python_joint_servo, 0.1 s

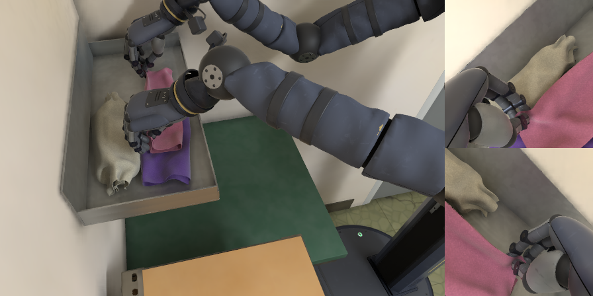R joints 50 23 -5 80 18 -83 1, 702 -366 353, 14 -9 -99, 99 -5 15, 0, tips 15 51 120, 26 56 126, 3 57 126, -13 51 122, -28 53 109. L joints 87 -8 -83 43 59 -50 39, 722 -148 365, 14 -14 -98, -92 36 -19, 0, tips 18 -46 121, 23 -58 126, 5 -56 125, -13 -51 122, -28 -53 109. Torso joints 916. Camera 713 286 818, -18 -62 -76, -96 28 -1
right.servo_j([0.864, 0.408, -0.096, 1.394, 0.308, -1.441, 0.018])
right.gripper.move(0.000)
right.move_thumb(0.015, 0.051, 0.120)
right.move_index(0.026, 0.056, 0.126)
right.move_middle(0.003, 0.057, 0.126)
right.move_ring(-0.013, 0.051, 0.122)
right.move_little(-0.028, 0.053, 0.109)
left.servo_j([1.521, -0.141, -1.453, 0.754, 1.031, -0.876, 0.684])
left.gripper.move(0.000)
left.move_thumb(0.018, -0.046, 0.121)
left.move_index(0.023, -0.058, 0.126)
left.move_middle(0.005, -0.056, 0.125)
left.move_ring(-0.013, -0.051, 0.122)
left.move_little(-0.028, -0.053, 0.109)
torso.move(0.916)

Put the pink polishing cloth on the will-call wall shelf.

right.servo_j([0.867, 0.404, -0.104, 1.380, 0.302, -1.440, 0.017])
right.move_thumb(0.019, 0.072, 0.108)
right.move_index(0.020, 0.039, 0.117)
right.move_middle(0.004, 0.046, 0.121)
left.servo_j([1.515, -0.152, -1.447, 0.725, 1.043, -0.871, 0.659])
left.move_thumb(0.019, -0.070, 0.108)
left.move_index(0.020, -0.039, 0.117)
left.move_middle(0.005, -0.047, 0.121)
